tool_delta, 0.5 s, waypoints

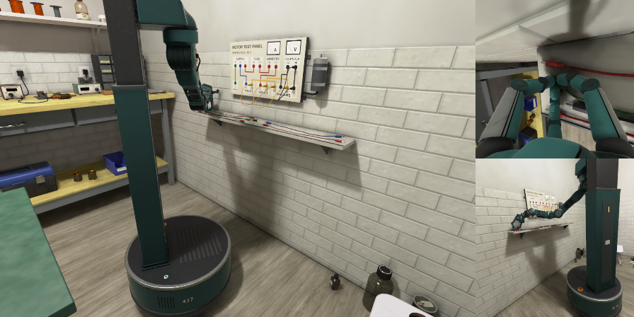R -218 315 1749, -7 83 56, 11 56 -82, 6, tips 0 -9 150, 11 6 151, -11 6 151. Base. Camera 1133, 0 37 93, 100 -1 0

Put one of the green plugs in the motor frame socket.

R496495504502500500503t500498499i502501500m498501500 B500500500
